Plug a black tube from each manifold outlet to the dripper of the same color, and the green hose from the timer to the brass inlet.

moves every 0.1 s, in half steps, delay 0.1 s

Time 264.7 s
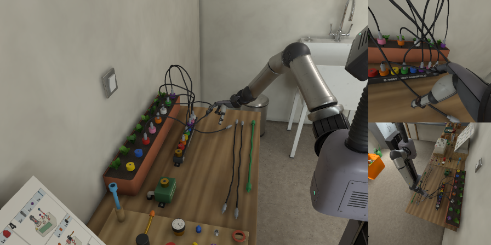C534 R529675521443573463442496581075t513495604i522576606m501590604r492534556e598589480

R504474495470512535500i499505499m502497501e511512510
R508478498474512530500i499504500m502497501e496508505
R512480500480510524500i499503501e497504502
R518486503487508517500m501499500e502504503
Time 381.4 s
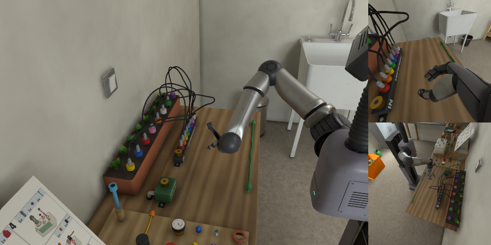C534 R525676465443568546577524559028t513519604i520560605m505560605r492534555e572603475

R538506419461560493500
R543510428457556491500
R548512436454552486500
R551514441450548483500
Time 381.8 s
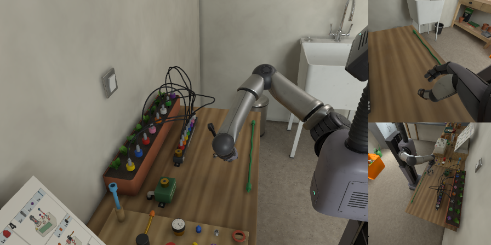C534 R532677452462580545592530524028t513519604i520560605m505560605r492534555e569606475

R553516445449546482500
R555516448446542481500
R556518450444538477500
R555516451444532477500
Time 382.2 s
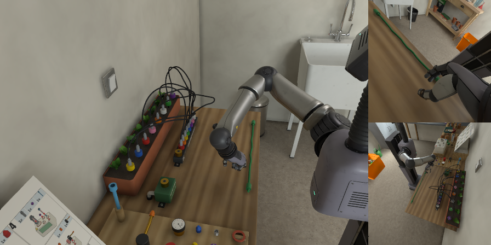C534 R541681443481594527597522491028t513519604i520560605m505560605r492534555e574610480

R550516456447524478500
R541514464455518483500
R532512472464512487500
R521506480476508491500
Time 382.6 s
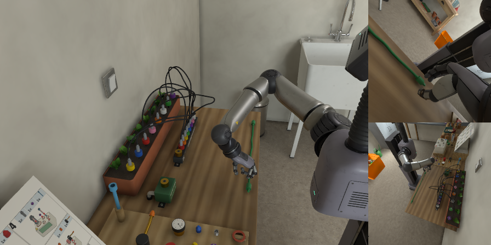C534 R549684435494600500596506474028t513519604i520560605m505560605r492534555e580616485

R512504488
R505500492495502499500
R502500496
hold
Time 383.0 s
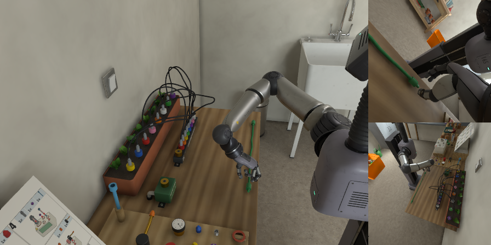C534 R551684433497600492596501471028t513519604i520560605m505560605r492534555e582617486

hold
hold
R504508502499498498500
R510520508497496499500
R515534514496494500500e512522509
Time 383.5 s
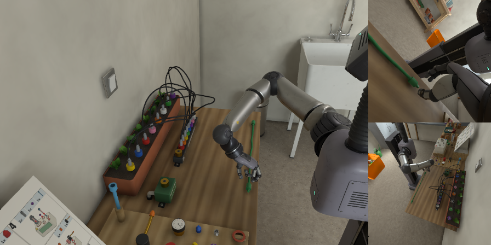C534 R552685433497600492596500471028t513519604i520560605m505560605r492534555e582618486

R520544518496494500500e516530511
R517548513496494500500
R511546507
R505538501
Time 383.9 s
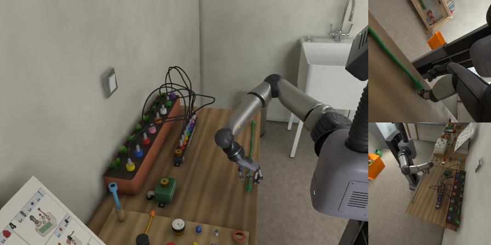C534 R555692436497599489597500474028t513519604i520560605m505560605r492534555e584622488

R502528499
R501516497
hold
hold
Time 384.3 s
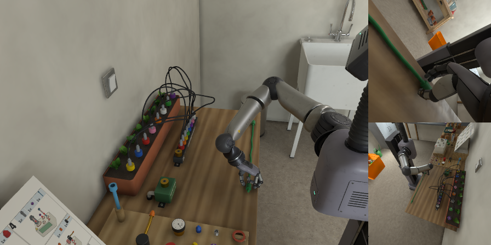C534 R555697436497599488597500475028t513519604i520560605m505560605r492534555e583624488

hold
Rt500503500i500496500m500496500
Rt500504500i500495500
Rt500504500i500495500m500496500
Rt500504500i500495500m500496500
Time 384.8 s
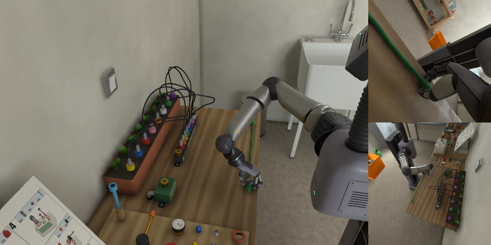C534 R555697436497599488597500475022t513522604i520556605m505557605r492534555e583624488

Rt500504500i500495500m500496500
Ri500495500m500496500
Rt500499500i500498500m500495500
Rt500505499i499497499m500498499
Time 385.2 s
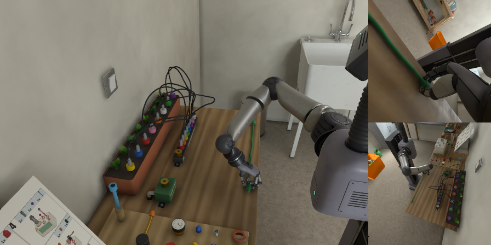C534 R555697436497599488597500475016t513524605i521551606m505553605r492534555e583624488

Rt501516495i498493497m499495497r500500498
Rt502525491i498489496m499492496
Rt503525490i498489495m499490495r500500497
Ri498488496m500489495
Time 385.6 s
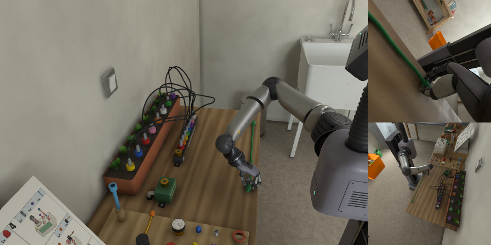C534 R555697436497599488597500475011t513527604i520550605m505552605r492534554e583624488

Rm500488495r500500498
Rr500500498
R499496498t502524490i497487495m500487495r500500498
R495478499504502500500
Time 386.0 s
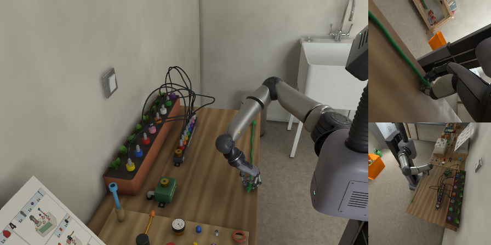C534 R555697436497599488597500475011t513527604i520549605m505552605r492534551e583624488

R487456498510502501500r500500498
R472426496521506508500
R457408495531506516500
R443412495540506527500i498486495r500501499
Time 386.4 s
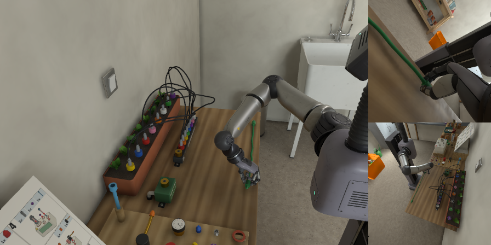C534 R552689436495600495596504473011t513527604i520549605m506552605r492534549e582618486

R434426495548504537500
R431444497552502541500
R430456496555500544500t503525490m499486494r500501499
R431466497555496544500t502522492i497488495m499488495
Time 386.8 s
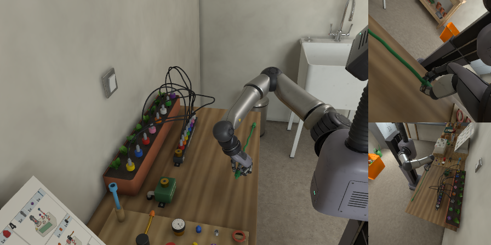C534 R541677437476594522592530476011t513527604i521548606m506552605r492535548e575608480

R431470497555492544500t502518494i497490496m499489496e451454441
R431474497555490541500t502519494r500501499e449462438
R431476497555488541500
R431478497556484539500
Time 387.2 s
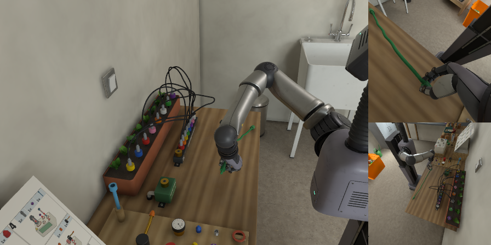C534 R528672438453574548582556493011t513526605i521548606m506551606r492536547e567601470

R432478499558482538500
R432476499558480535500
R433476501557478533500
R433476501559474528500t501522492i497489496m498489495
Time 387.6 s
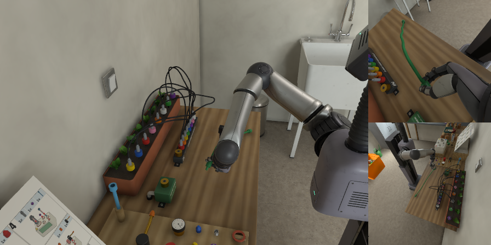C534 R516668439435544562568570522011t514526605i521548606m506551605r492536546e559597457

R433478498559470521500t501523491
R434486495560466511500t501525490i497487495m499488494
R432494492559464502500t502527489i497485494m500487494
R429502491558460496500t500520493i498489496m500490496
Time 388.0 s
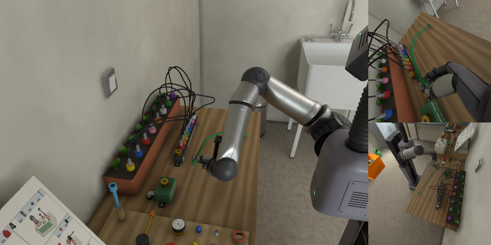C534 R504664439421515559554563556011t514526605i520549606m505551605r492536546e552597444

R429506491556458492500t501522491i498488495m500489495
R429508491555458490500t501525490i498486495m500488495
R429510491555458486500t501527488i497485494m500487493
R428512492552458482500
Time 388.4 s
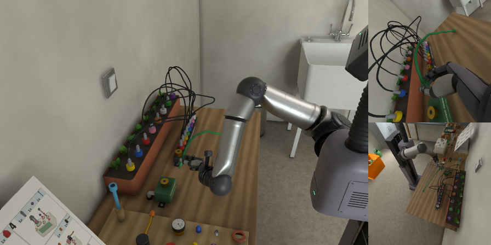C534 R492664437409503542540538583011t515526605i521548606m506551606r492536546e548601434

R429518491549460477500t501528488
R437526491546468475500m498487494
R447532490541478475500
R462532490532488479500
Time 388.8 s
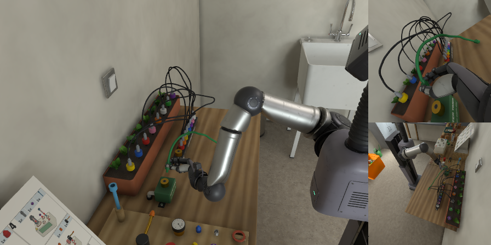C534 R480668435403506523523509597010t515526605i520548606m505550605r492536546e545605428

R474526492523494484500
R486516497t500521493i498489496m500490496
R496508498507500496500t500522492i498488495m500490495
R500502500503500498500t501524491i497487495m500488495
